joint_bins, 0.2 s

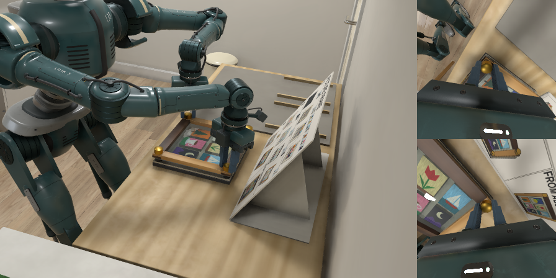R joints 81 -5 -80 47 -103 92 155, 553 37 854, -2 -1 -100, 97 -25 -2, 24. L joints 76 63 -86 138 80 -89 -157, 304 212 855, 0 0 -100, 78 63 0, 24. Torso joints 332. Base. Camera 994 -841 1504, -43 75 -51, 84 53 7

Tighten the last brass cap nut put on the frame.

128 128 128 128 128 128 131 0 128 128 128 128 128 128 123 0 128 128 128 128
